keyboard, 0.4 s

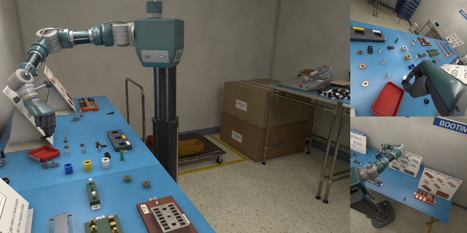R -496 374 967, -1 100 -1, 88 0 -48, 0, tips 15 37 124, 16 59 125, 7 44 64, -10 41 58, -21 40 52. Base. Camera 1389, 0 30 95, 100 -1 0

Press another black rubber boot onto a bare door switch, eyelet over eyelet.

> a13 r6 w82 q24 ring 0 1 -1 little 0 1 -1
